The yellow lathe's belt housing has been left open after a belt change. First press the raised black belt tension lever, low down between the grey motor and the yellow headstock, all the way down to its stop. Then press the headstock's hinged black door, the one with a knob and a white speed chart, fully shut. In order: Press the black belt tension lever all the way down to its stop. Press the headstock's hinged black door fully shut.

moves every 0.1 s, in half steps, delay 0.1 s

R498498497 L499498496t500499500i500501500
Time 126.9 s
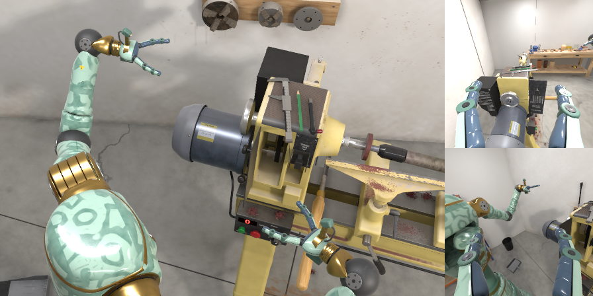C553 R536716374430507571571518568083t500451596i500549597e532757313 L472716480599507485485512402083t500550596i500451597e418759445

L501502494501500502500t500495500i500505500
L505510494505502504500t500494500i500506500
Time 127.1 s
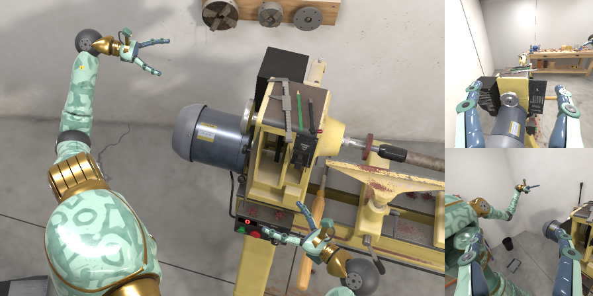C553 R536716374430507571571518568083t500451596i500549597e532757313 L472716480599507485485512402083t500549596i500451597e418759445

R499500496 L511522489511506507500t500492501i500505501
L519534482517508512500t500487503i500519503
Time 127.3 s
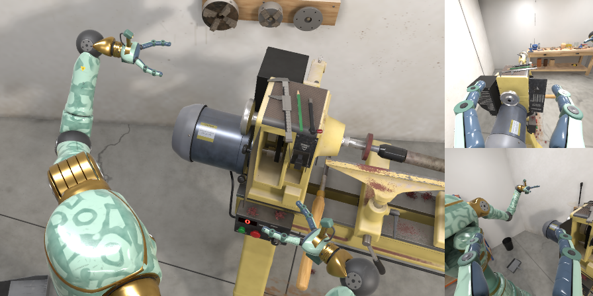C553 R536716374430507571571518568083t500451596i500549597e532757313 L473718479598510484482515403077t500544597i500456597e418759445

L527546479521510517500t500497500i500505500
L532554475525512519500t500493499i500509499
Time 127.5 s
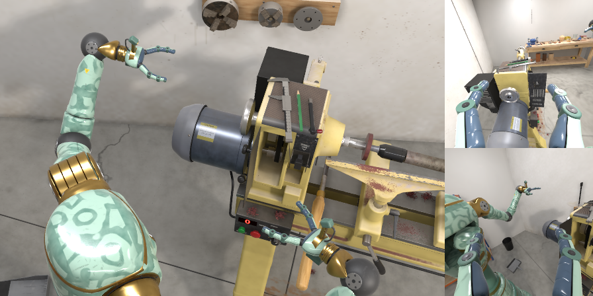C553 R536716374430507571571518568083t500451596i500549597e532757313 L476724478597518481478521405061t500537599i500465599e418760444

L535558473528512519500t500496498i500504498
L538562473529512521500t500494499i500507499
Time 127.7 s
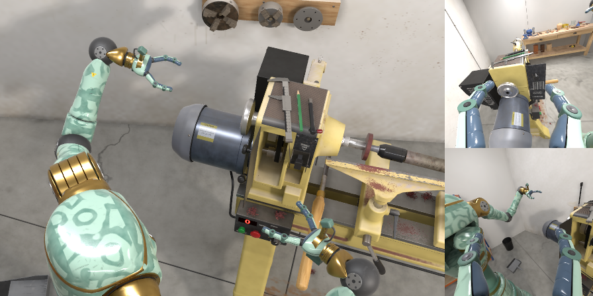C553 R536716374430507571571518568083t500451596i500549597e532757313 L480730475594526479472529408057t500535597i500467597e418761443

L539560472529514521500t500494499i500510499
L538560471529514521500t500493500i500511500
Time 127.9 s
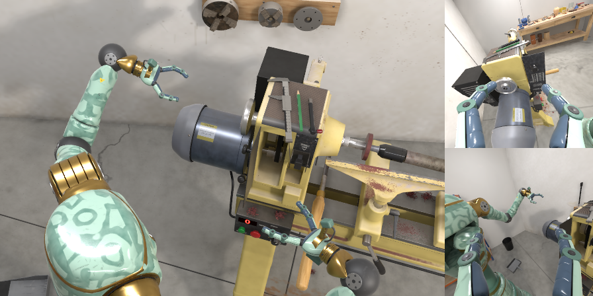C553 R536716374430507571571518568083t500451596i500549597e532757313 L484737472591536478465535413050t500532597i500471597e418762442

L536560472528512519500t500492500i500511500
L538560473528512519500t500493500i500506500
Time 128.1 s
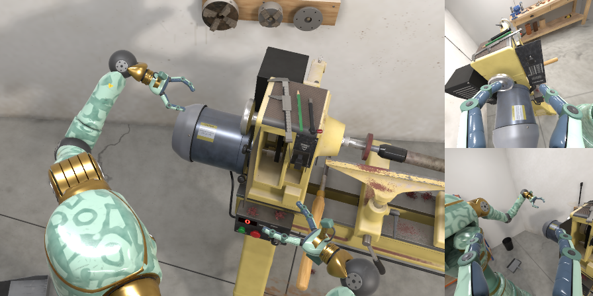C553 R536716374430507571571518568083t500451596i500549597e532757313 L488744470587545478458541419039t500527597i500478597e417763442

L539560472528514519500t500494500i500512500
L538560473530514520500t500490500i500506500
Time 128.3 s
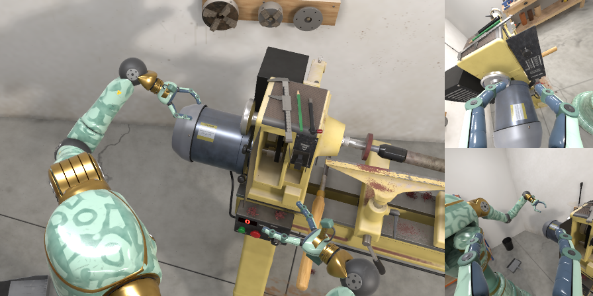C553 R536716374430507571571518568083t500451596i500549597e532757313 L493751467582553479451546426031t500523596i500481597e418763442

L536560472530512520500t500495500i500506500
L536562472529512518500t500495500i500506500
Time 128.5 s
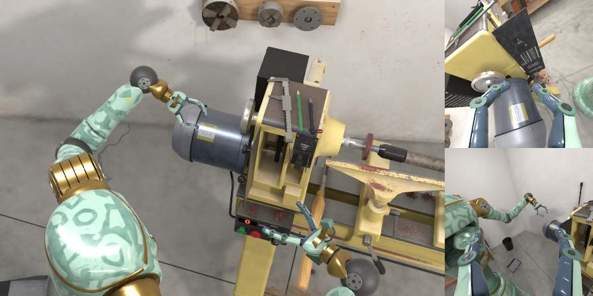C553 R536716374430507571571518568083t500451596i500549597e532757313 L497758464577562481444550434021t500518597i500486597e418763442

L535562473529514518500t500495500i500506500e520506502
L533562474529514518500t500495500i500506500e524506502
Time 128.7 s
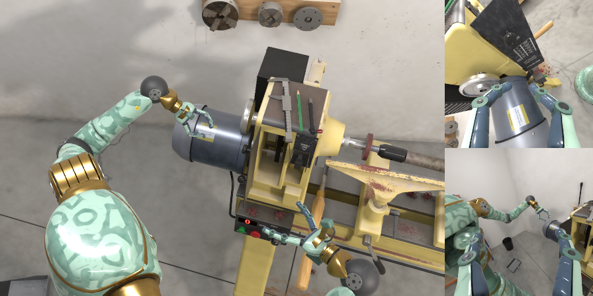C553 R536716374430507571571518568083t500451596i500549597e532757313 L501765462571569485437552443016t500516597i500489597e420763442

L533564474529512518500t500495500i500506500e524506502
L532564475529512518500t500495500i500506500e526506500
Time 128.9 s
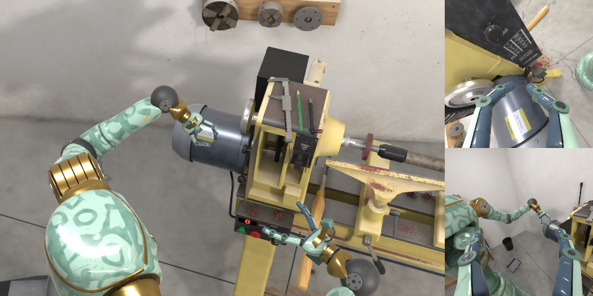C553 R536716374430507571571518568083t500451596i500549597e532757313 L505772459566575489431554451010t500513597i500492597e422764442

L530566477529514518500t500495500i500506500e524500504
L528566478529514518500t500495500i500505499e521490514
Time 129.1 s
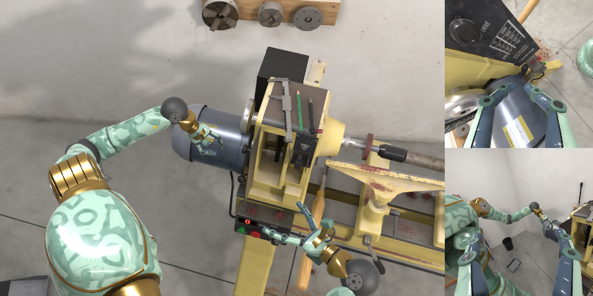C553 R536716374430507571571518568083t500451596i500549597e532757313 L508779457560580494425553461004t500510597i500495597e424764442

L522562483528512516500t500494500e519486515
L517556487524512514500t500495500e520490512
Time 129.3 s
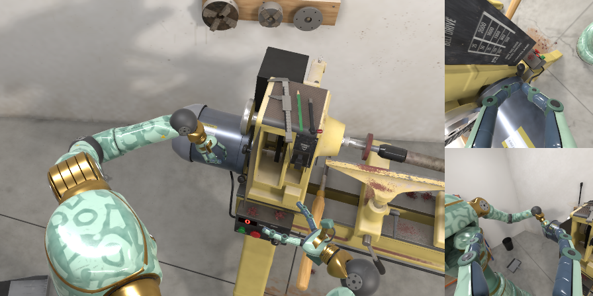C553 R536716374430507571571518568083t500451596i500549597e532757313 L511787456554584500420552470000t500507597i500497597e426763444

L511542489517510509500t500495499i500502499e519494508
L507528492512506506500t500489494i500517491e514498505
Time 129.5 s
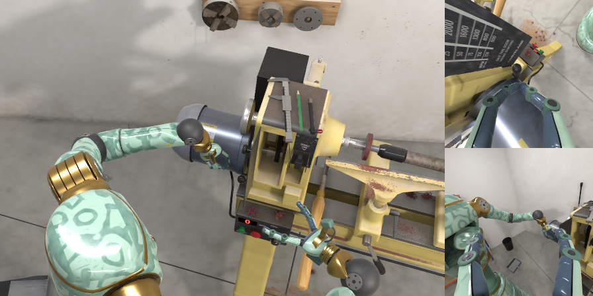C553 R536716374430507571571518568083t500451596i500549597e532757313 L512792455551586504417551477000t500505597i500497597e428762445

L504514495t500488493i500519489e510498503
L500504497503500500500t500496498i500508497
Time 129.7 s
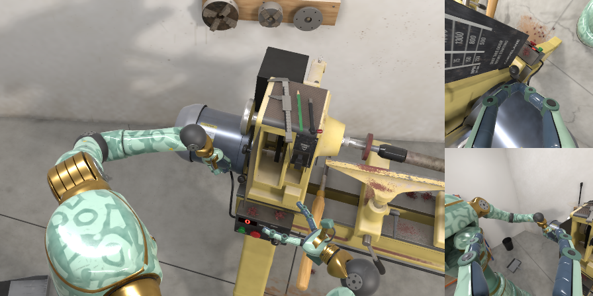C553 R536716374430507571571518568083t500451596i500549597e532757313 L513794454550586506416550479000t500504596i500498597e428762445

Lt500497498
hold
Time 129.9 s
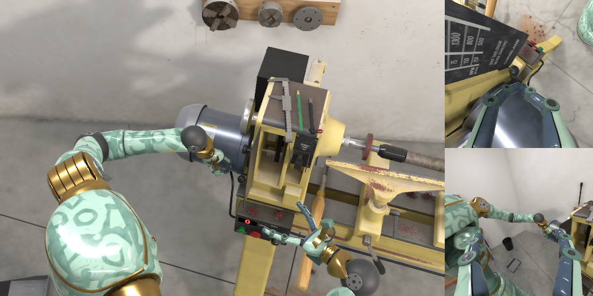C553 R536716374430507571571518568083t500451596i500549597e532757313 L513794454550586506416550479000t500505596i500498597e428761445

Lt500497498i500507496
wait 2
L498498497i500506497
hold
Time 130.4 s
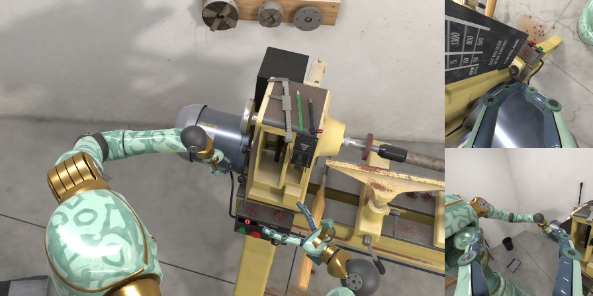C553 R536716374430507571571518568083t500451596i500549597e532757313 L513794454550586506416550479000t500506596i500498597e428761445

L496498498i500505497
Lt500497498
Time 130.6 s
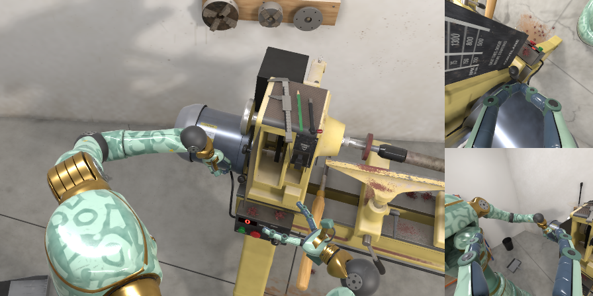C553 R536716374430507571571518568083t500451596i500549597e532757313 L513794454550586506416550479000t500506596i500498597e428761445

hold
L499498498
L506502501501502502500
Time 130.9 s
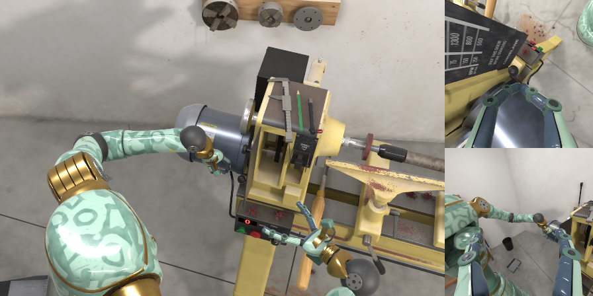C553 R536716374430507571571518568083t500451596i500549597e532757313 L513794454550586506416550479000t500506596i500498596e428761445

L514506505e519496505
L525514509503504500500e530492510
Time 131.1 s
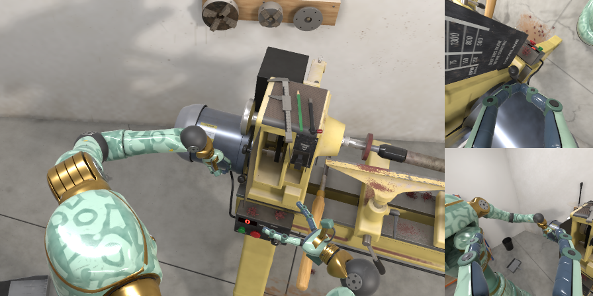C553 R536716374430507571571518568083t500451596i500549597e532757313 L514794455549587506415550480000t500506596i500498596e430761446

L534520514506506501500e539492508
L539524515506506501500e545494506
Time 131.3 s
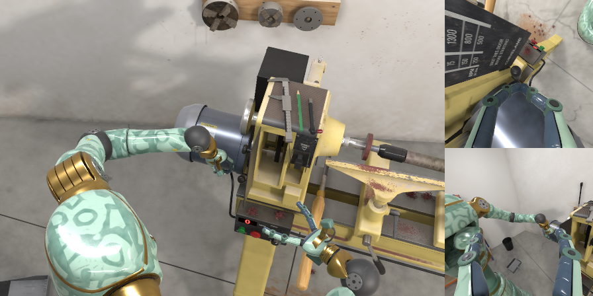C553 R536716374430507571571518568083t500451596i500549597e532757313 L517796456549587506415550482000t500506596i500498596e433760447

L537524515506506501500e544494504
L527526512e536492505
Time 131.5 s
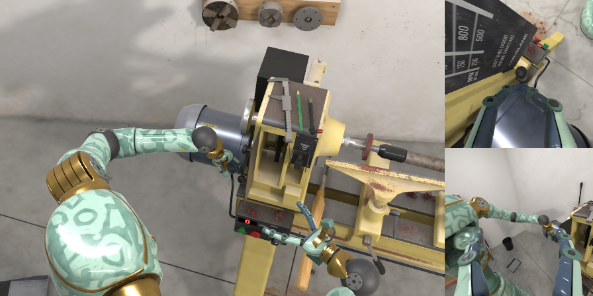C553 R536716374430507571571518568083t500451596i500549597e532757313 L521799458549587507415550485000t500506596i500498596e438760447

L518524507503502500500e526490505
L508522501e517496502
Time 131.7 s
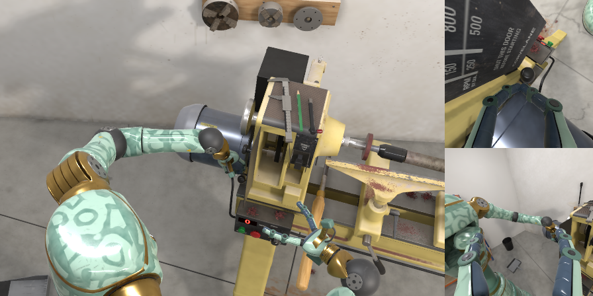C553 R536716374430507571571518568083t500451596i500549597e532757313 L524802459549587508414550487000t500506596i500498596e440758448

L500518497
L495514491
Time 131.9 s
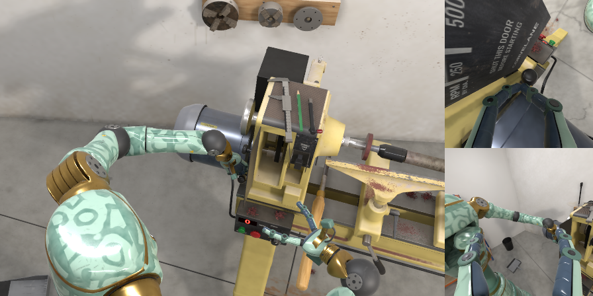C553 R536716374430507571571518568083t500451596i500549597e532757313 L525804459549587508414550487000t500505595i500498596e441758448

L495514486t500499499i500505497e502500499
L495518484t500494497i500516491e503498500
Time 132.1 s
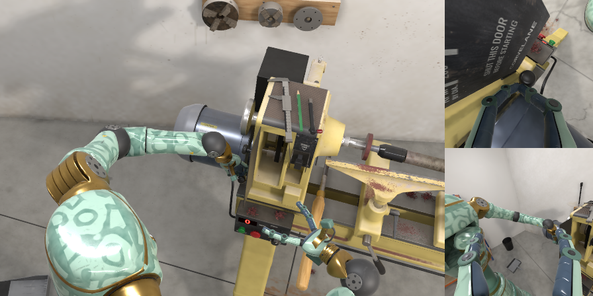C553 R536716374430507571571518568083t500451596i500549597e532757313 L524805459549587508414550487000t500502593i500496597e441758448

L495522481t500486489i500530472e504500499
L497528477t500483486i500536460e506502498
